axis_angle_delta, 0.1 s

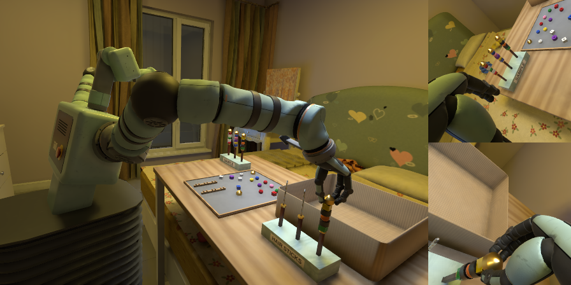R 388 -685 973, -2 1 -100, 82 -58 -2, 19, tips 11 23 104, 18 55 105, 4 55 105. L 529 240 1078, 0 0 -100, -77 64 0, 81, tips 13 10 103, 18 -89 104, 3 -90 105. Base. Camera -140 -858 1209, 66 71 -23, 74 -67 5

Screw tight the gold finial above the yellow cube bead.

right position: 0.2 0.0 0.0; rotation: -0.02 -0.01 -1.00 26.0; gripper: 0.4; thumb: 0.2 1.1 -0.3; index: -0.1 -0.9 -0.3; middle: 0.0 -0.3 -0.1
left position: 0.0 0.0 0.0
base: 0.0 0.0 0.0
